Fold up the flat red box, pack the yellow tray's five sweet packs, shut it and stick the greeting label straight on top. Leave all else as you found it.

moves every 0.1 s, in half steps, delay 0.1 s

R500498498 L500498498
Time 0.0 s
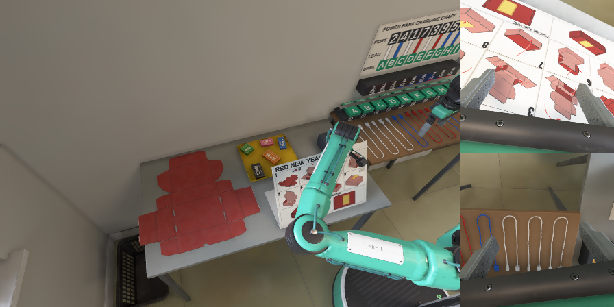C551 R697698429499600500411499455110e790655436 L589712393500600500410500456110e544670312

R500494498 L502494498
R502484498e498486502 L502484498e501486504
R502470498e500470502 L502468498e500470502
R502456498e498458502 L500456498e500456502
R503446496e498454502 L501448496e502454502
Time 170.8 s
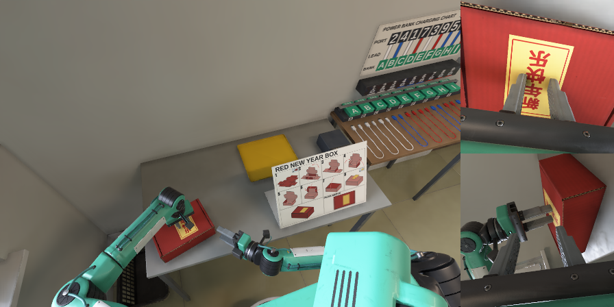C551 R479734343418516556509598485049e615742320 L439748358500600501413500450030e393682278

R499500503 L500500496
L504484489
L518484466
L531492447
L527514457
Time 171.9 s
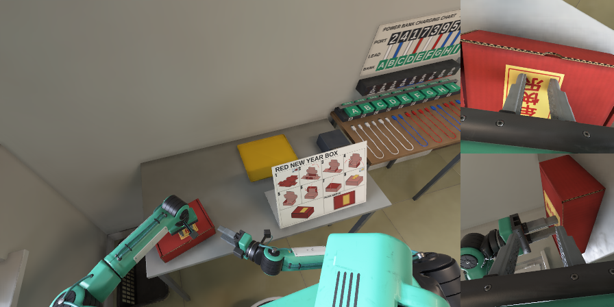C551 R478734344418516556509598485049e614742320 L444749350500600501413501450030e391682273

hold
L502522499
R499500503
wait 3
L502512499
L500500500497500499503
L496480495e496484500
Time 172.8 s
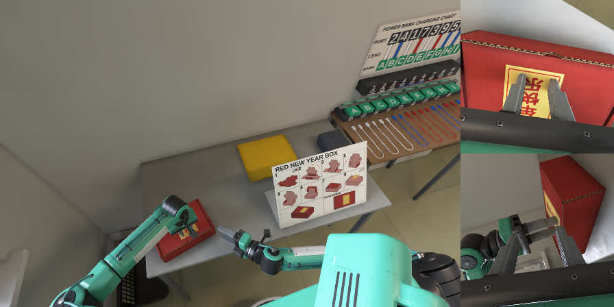C551 R478734344418516556509598485049e614742320 L444749350500600501413500450031e391682273

L488458488498500501505
L469444470
L449448455500500500505
L432456441
L421462432500500500505
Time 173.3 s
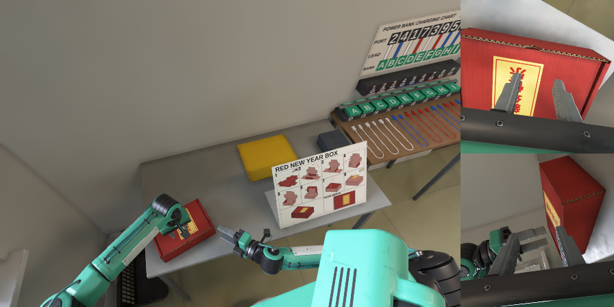C551 R478734344418516556509598485049e614742320 L435738343500600500413500450043e385674261

R502500499 L416464430
L416464430
L422464434
L429468440
L446476454
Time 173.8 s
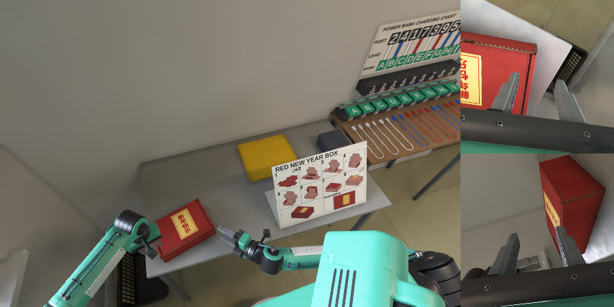C551 R478734344418516556509598485049e615742320 L413729325500600500413500450048e381663236

L466484469498500501503
L485492485
hold
L502498499
hold
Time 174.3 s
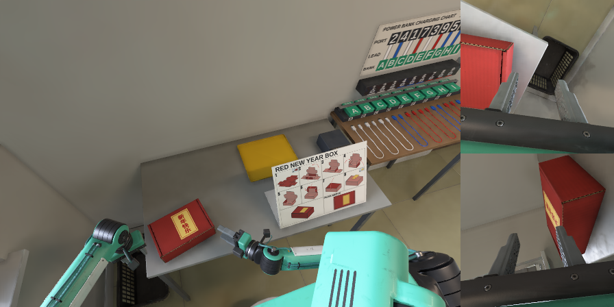C551 R478734344418516556509598485049e615742320 L406727320500600500413500451051e382661231

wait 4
L504498500
hold
L504496498
hold
hold
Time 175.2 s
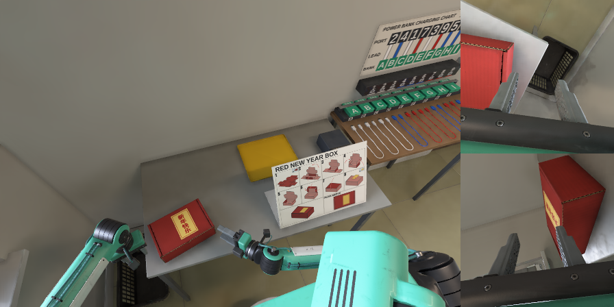C551 R478734344418516556509598485049e615742320 L406726320500600499413500450051e381661231

hold
hold
hold
hold
hold
